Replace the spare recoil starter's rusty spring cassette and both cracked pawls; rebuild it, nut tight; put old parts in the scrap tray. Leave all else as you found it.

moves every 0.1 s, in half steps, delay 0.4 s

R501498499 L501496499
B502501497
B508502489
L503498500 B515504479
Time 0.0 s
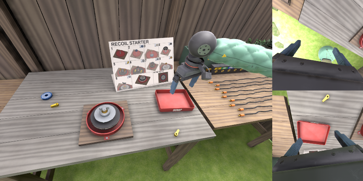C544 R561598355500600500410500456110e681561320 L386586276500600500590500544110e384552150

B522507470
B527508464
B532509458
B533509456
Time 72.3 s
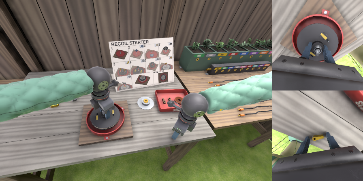C544 R559639320500600500562500579056e675536317 L471626335500600500566500425038e380554249

R501498499500500500460 L501498499500500500520
R501498499500500500460
R501498499500500500460
R501498499500500500463
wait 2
R496480498e492492500 L501476499
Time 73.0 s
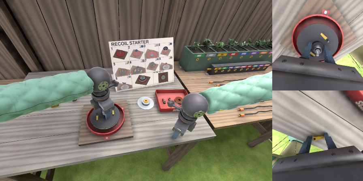C544 R559639320500600500562500579037e675536317 L471626335500600500566500425055e380554249

R484448501e489478494 L501436499
R459430506501490501500e466472502 L494404500500502500500
R425436513500474500500e433478525 L482392501500506500500
R399452521500464500500e403488542 L454422510500524500500
R382462526500460500500e390494549 L419464522500556500500
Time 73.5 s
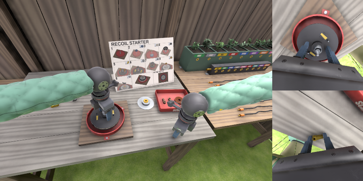C544 R558637320500600500562500579037e674533315 L471623335500600500566500425058e380552248

R382468526500462500500e388500545 L392510528500578500497
R382468523501464501500e390506541 L380532530500586500500
R386468522501464501500e393510538 L379538529501586501500
R389466522501462501500e393514535 L382538529501584501500
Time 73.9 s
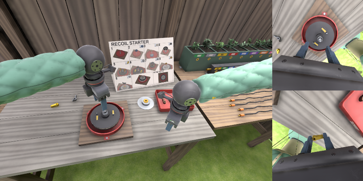C544 R541624324500600500545500589037e657529321 L464605337500600500556500417058e378550242

R386468522500462503500e390520532 L377540530501586501500
R385468523500464503500e387522526 L376540532501588501500
R385470526501464501500e385526523 L377540533501588501500
R389472525501464501500e388528521 L383540530501586501500
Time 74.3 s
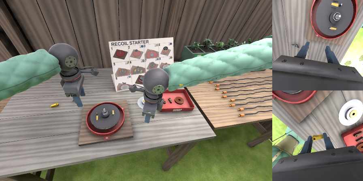C544 R515618330501600500519500598037e634529328 L438612344501600500497500400055e371562235

R410492519501470501500e405532518 L399540527501574501500
R453526508501484501500e440536518 L427540519501550501500
R486540502501494501500e468534516 L459530511503530503500
R500522500e483522511 L486512505
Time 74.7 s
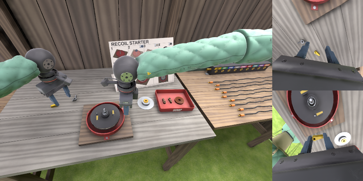C544 R493613334500600500496500600037e617531331 L415620350501600499445500417055e368569232

R503504497e484514507
R503498497500500500500 L503496497500500500500
L501498499
hold
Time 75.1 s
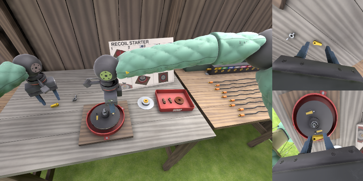C544 R480617337500600500481500598037e605536334 L397630355500600500416500446055e366574231

R501498499
hold
hold
hold
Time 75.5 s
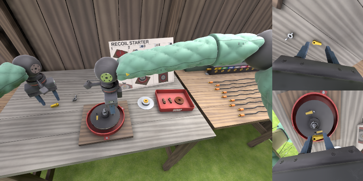C544 R480617337500600500481500598037e604536334 L397630354500600500416500447055e366574231

hold
R504496499 L504496499
hold
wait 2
R501514499 L501512501500504500500
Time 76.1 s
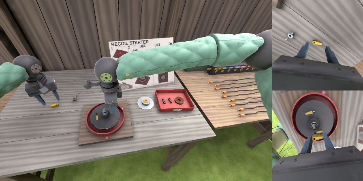C544 R480617337500600500481500598037e604536334 L397630355500600500416500446055e366574231

R499530499 L501530504500506500500
R499530499 L501538504
R500518500 L501534501501502501500
R504506499 L503520497
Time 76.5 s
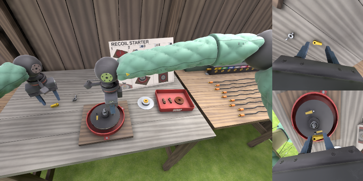C544 R480617337500600500481500598037e604536335 L398630355500600500415500447055e366574232

R503502497 L504508496
R503500497
hold
L501496499
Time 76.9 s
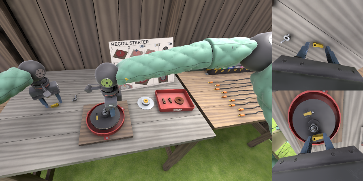C544 R480623337500600500481500598037e603539336 L397638356500600500414500449055e366577232

Le505498514
hold
hold
R503504497 L503498497500500500460
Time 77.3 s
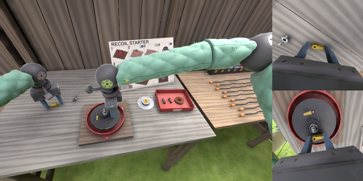C544 R480624337500600500481500598037e603539336 L398639356500600500414500449055e366577232

R501510499500500500519 L501498499500500500460
R501508499 L501498499500500500460
L501496499500500500490
L503496497500500500490
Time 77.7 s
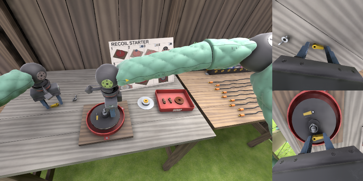C544 R480624337500600500481500598037e603539336 L398639355500600500414500449049e366577232

R504490499 L506490497500500500490
R504462499 L514462495
R504430499e498478489 L529432490500494500500
R507400502e503466483 L563424476500470500500e510472510
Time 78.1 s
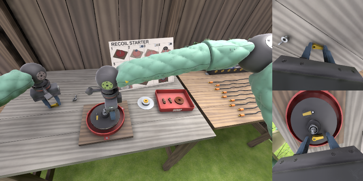C544 R480626337500600500481500598056e603540336 L397639355500600500414500449037e366577232

R518392508e513470485 L593432465500444500500e511468512
R549432528e538492497 L612448458499434501500e511472514
R578486550500500500516e561516509 L617458458499434499500e512476519
R593524564e573532516 L621462460499434499500e513474523
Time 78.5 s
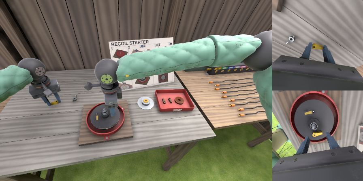C544 R480613338500600500481500598056e605534333 L404629353500600500419500442037e367573232

R593542561e569540518 L619462460499436499500e516470526
R590548558e567544516 L619462457499436499500e520466530
R592548557e568544513 L619462454499436499500e523464533
R592548557e565544510 L613464457500438500500e526462536
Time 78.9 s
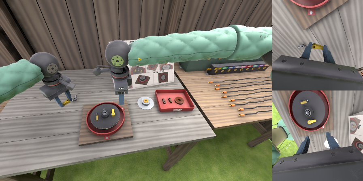C544 R494607347500600500481500598070e619534333 L428619345500600500456500410037e369566233

R587550555e561544509 L602474462500442500500e526464536
R568548543 L572506474499462499500
R544540530 L536534488499482499500
R521526513 L510534496
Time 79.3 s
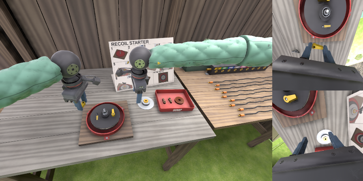C544 R511617358500600500481500598072e632539335 L449613337500600500495500400037e372560236

R507510502 L503514497
L503500497
R503496497
hold
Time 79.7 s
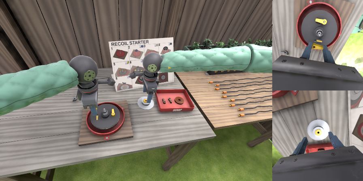C544 R524627367500600500481500598072e644547336 L462617333500600499519499402037e375557241

R503498500
hold
hold
hold
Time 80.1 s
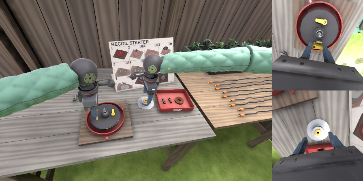C544 R524627366500600500481500598072e644547335 L462617332500600500519500402037e375557241

hold
hold
hold
hold
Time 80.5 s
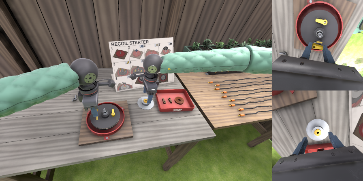C544 R524627366500600500481500598072e644547336 L462617332500600500519500402037e375557241

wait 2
R503518500 L503514497500502500500
R501540501 L503532497
R501550501 L503532497501502501500
R500544500e485526514 L503516500e504504510
R503526497e487516510 L503506497e504500510
R504510496
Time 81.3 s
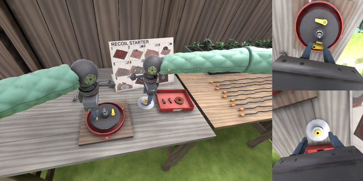C544 R524630367500600500481500598072e644548336 L462619332500600499518499402037e375557242

L503500497
hold
hold
R501498499
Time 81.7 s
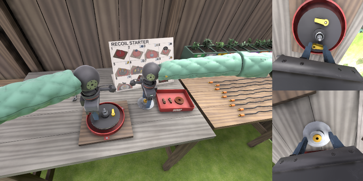C544 R524638367500600500481500598072e643552338 L462623332499600500517500401037e374559242

L501496499
hold
hold
hold
R501498499499500501460 L501504499
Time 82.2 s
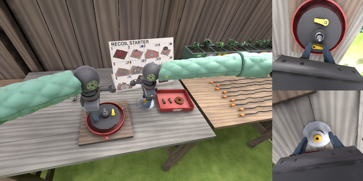C544 R524639367500600500481500598072e643552338 L462624332500600500517500401037e374559242

R501498499499500501460 L503510497500500500519
R501498499500500500460
R501496499500500500460
R501496499500500500490 L501496499
R503496497500500500490 L501490499
R503498497500500500490 L501460499
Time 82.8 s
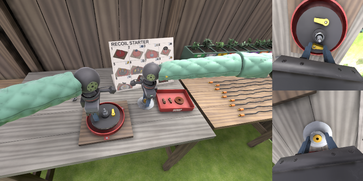C544 R524639367500600500481500598048e643552338 L462626332500600500517500401055e374560242

R500492497 L503426500e508476500
R495464494 L494404505e511468500
R482434487 L483402516500494500500e511470500
R457424472 L458440534500468500500e507484504
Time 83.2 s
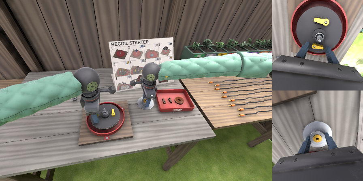C544 R523639367500600499481501598048e643552338 L462623332500600500517500401056e374559242

R433434456 L436490552500440500488e505502511
R417444449 L419526568500426500500e502512517
R413454445 L413542574500426500500e504518524
R414458444 L413546574500428500500e505518528
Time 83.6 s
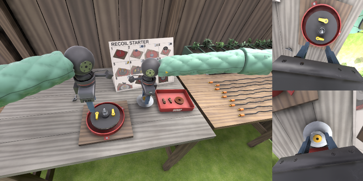C544 R521630365500600500481500598048e642549337 L459606335500600500521500402056e375553240

R417458444 L416546571501428501500e509518533
R414456444 L419544571501426501500e512516539
R413456442 L422548568501428501500e513518543
R414460444 L438546553501446501500
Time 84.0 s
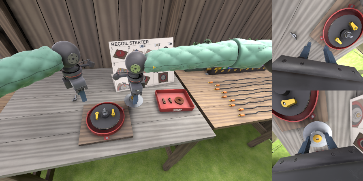C544 R500619353501600499481501598048e624540336 L439613351501600499572499430044e375555242

R417466444 L456542535501468501500
R435488457 L481526518501486501500
R460510472
R485514487e469514502 L506498500
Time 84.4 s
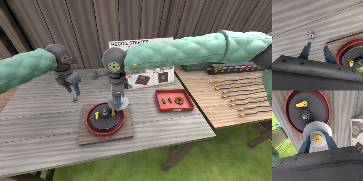C544 R482610341500600499481501598048e607535334 L423624365501600499596499472044e377558247

R499504496
R503498497 L503498497
hold
R501498499
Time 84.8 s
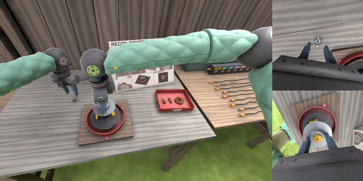C544 R471611335500600499481501598048e597534333 L420627368500600500598500478044e377560249

R501498499
hold
hold
R504514499 L503510497
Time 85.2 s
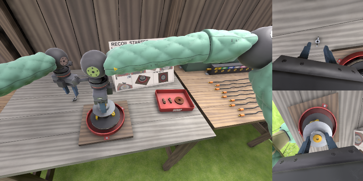C544 R471611335500600499481501598048e596534332 L420627368500600500598500478044e377560249

R504532499 L501524499
R503536500 L501538499e505514520
R503528500 L501540499
R503522497 L503532497
R503518497 L503524497
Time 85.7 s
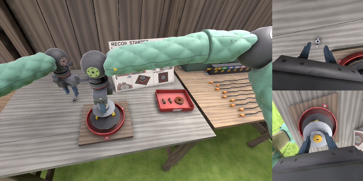C544 R471612335500600499481500598048e596535333 L420628368500600500598500478044e377560249

R503510497 L501514499
R503504497 L501506499
L501500499
hold
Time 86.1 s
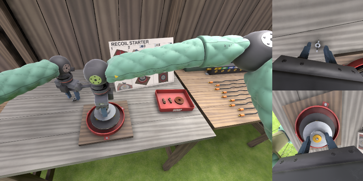C544 R471620335500600499481501598048e596538335 L420638368500600500598500478044e377563250

R503498500
hold
hold
R501498499501500501524 L501496499500500500460
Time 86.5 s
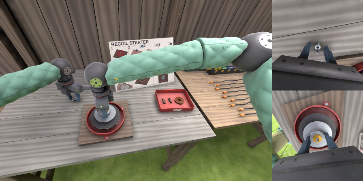C544 R471622335500600499481501598048e595539335 L420640368500600500598500478044e376564250

L501496499500500500460
L503496497500500500460
L503496497500500500460
R503496497 L501496499501500501480
hold
R504490499
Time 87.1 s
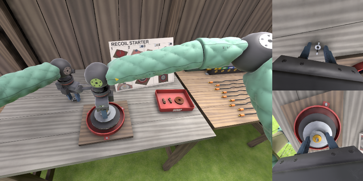C544 R471622335499600500481500598072e596539335 L420640368500600500598500478020e376564250

R503460500
R508426503
R532410519e526474489
R561418539 L506490497
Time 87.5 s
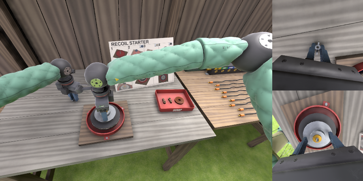C544 R471622335499600500481500598072e596539335 L420640368500600500598500478018e376564250

R586452559 L514462492
R601488570 L527432485e508478503
R605506574 L555424465e509470497
R608506574 L584430446e509468495
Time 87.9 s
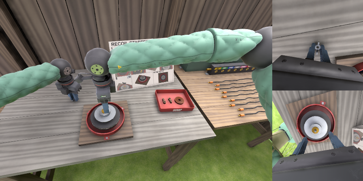C544 R478606340499600500481500598072e604532332 L420639368500600501598500478018e376564250

R607506573 L598444435
R608506574e575528504 L605450431
R604508572e568526502 L604456432
R600506571e564528501 L605456431
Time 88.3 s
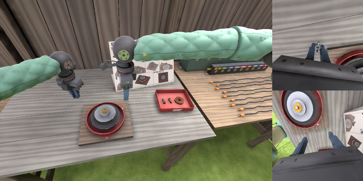C544 R499605355499600500481500598072e624536334 L430626361499600501598501478018e377557246

R585506558 L605458431
R565502543 L604462432e522470518
R533498521 L584476446e522474520
L563492459
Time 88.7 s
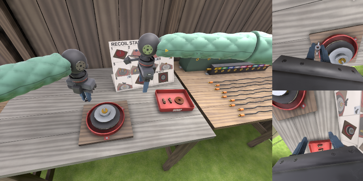C544 R521607371499600500481500598072e642540333 L452616347499600501598501478018e378551244

L533502477
L513502490
R501498499
hold
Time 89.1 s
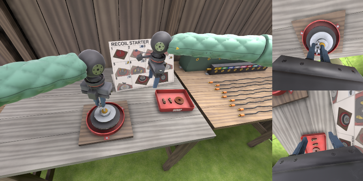C544 R529608377499600500481500598072e648542332 L470612336499600501598501478018e381546245

hold
L501502499
L501508499
L500512497
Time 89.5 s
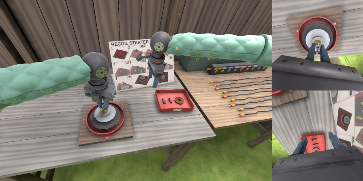C544 R529608377499600500481500598072e648542332 L471612335500600500598500478018e382546246

L503508497
L503506497
L503504497
L501504499
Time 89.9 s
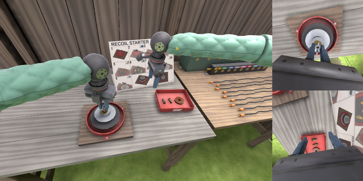C544 R529608377499600500481500598072e648542332 L471614335500600500598500478018e381546246

hold
hold
hold
hold
